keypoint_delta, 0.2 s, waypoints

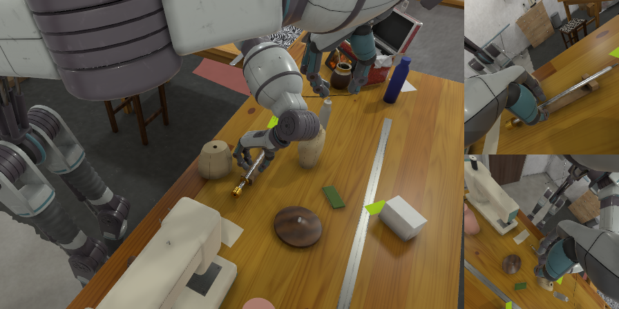R 209 354 547, 24 97 2, -95 23 23, 32, tips 21 32 153, 30 84 154, 6 85 155. L 92 785 752, -1 100 -1, 88 0 -47, 24, tips 22 -35 153, 30 -78 155, 6 -80 154. Base. Camera 1602, 2 70 71, 100 -3 0

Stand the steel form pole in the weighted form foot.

R500500500495500501504498499t500500500i500500501m500500500 L500508500493500504508500496t499496500i500506500m500505500 B500500500
